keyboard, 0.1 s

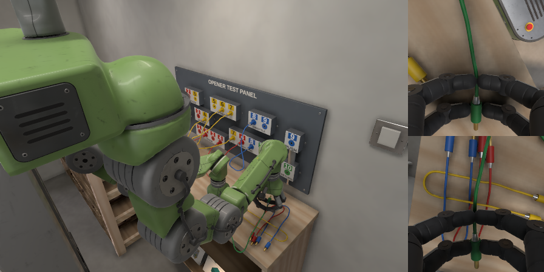R 198 721 664, 0 100 0, -88 0 48, 0, tips 18 -7 132, 18 6 132, -18 10 129, -18 -12 129. L 19 807 735, 0 100 0, -99 0 -13, 0, tips 19 8 131, 18 -7 131, -18 -13 131, -18 14 131. Base. Camera 805, -3 51 86, 100 6 0

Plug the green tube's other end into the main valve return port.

L> index 0 2 0
